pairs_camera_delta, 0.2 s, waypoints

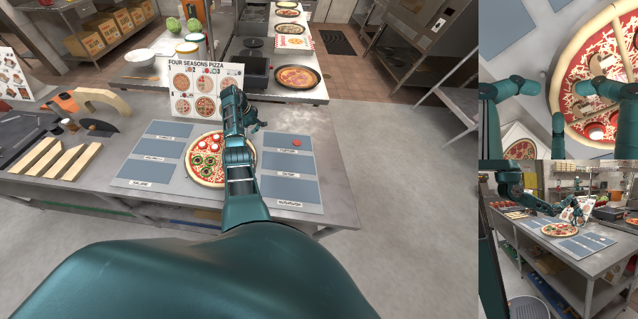R 34 -125 799, 0 58 82, -93 30 -21, 51, tips 0 -34 139, 29 17 139, -30 17 139. Base. Head 25 55. Camera 650, 0 -57 -82

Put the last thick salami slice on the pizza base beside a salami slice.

position x=+105 y=+4 z=-7 rotation rx=-0.1 ry=-5.5 rz=-8.5 grip=+1 thumb thumb_x=+0 thumb_y=+0 thumb_z=-1 index index_x=+0 index_y=+0 index_z=+0 middle middle_x=-1 middle_y=+1 middle_z=+0 | base forward=+0 left=+0 turn_left=+0.0 | head pan=-0.5 tilt=+0.0
